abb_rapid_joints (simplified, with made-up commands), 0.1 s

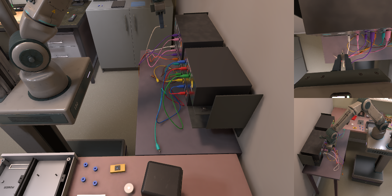R joints -30 40 20 82 -21 56 -126, 524 395 1036, 13 1 -99, 2 -100 0, 11. Torso joints 580. Base. Camera 476 -540 1427, -4 71 -70, 100 1 -4
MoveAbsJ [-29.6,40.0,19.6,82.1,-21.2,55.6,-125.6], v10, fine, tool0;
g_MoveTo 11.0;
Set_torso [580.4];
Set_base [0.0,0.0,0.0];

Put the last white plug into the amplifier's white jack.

MoveAbsJ [-28.7,43.7,19.4,76.1,-21.7,57.8,-128.0], v300, fine, tool0;
g_MoveTo 0.0;
Set_base [0.1,0.0,0.0];
